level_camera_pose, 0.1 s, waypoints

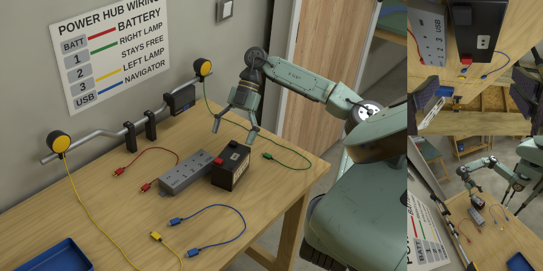R 88 807 1003, -31 77 -56, 88 0 -48, 104. Camera 1823, 0 62 78, 100 0 0
R522702501469577444588500452104

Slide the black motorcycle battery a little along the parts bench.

R522708501469578445587500451104
